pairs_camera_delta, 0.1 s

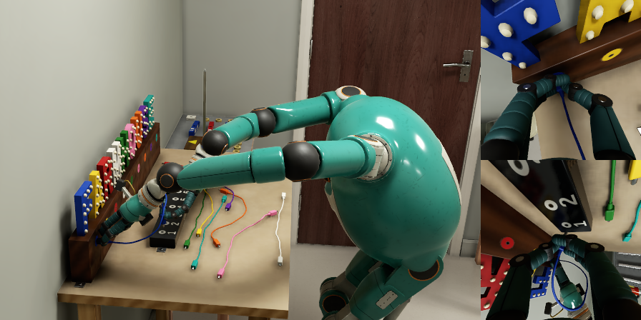R -198 144 1748, -55 82 -19, 81 46 -36, 0, tips 0 -9 145, 12 -5 141, -12 11 146. L -328 187 1595, -72 62 31, 37 -4 93, 0, tips 0 8 144, 12 5 141, -12 -12 147. Base. Camera 1744, 3 -92 -39

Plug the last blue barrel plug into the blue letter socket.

R: position x=-2 y=+1 z=+0 rotation rx=+0.0 ry=+0.0 rz=-0.1 thumb thumb_x=+0 thumb_y=+24 thumb_z=-13 index index_x=+0 index_y=-10 index_z=-6 middle middle_x=+0 middle_y=-33 middle_z=-21 | L: position x=-7 y=+0 z=+0 rotation rx=+0.0 ry=-0.1 rz=+0.8 thumb thumb_x=+0 thumb_y=-27 thumb_z=-17 index index_x=+0 index_y=+10 index_z=-6 middle middle_x=+0 middle_y=+29 middle_z=-15 | base forward=+0 left=+0 turn_left=+0.0
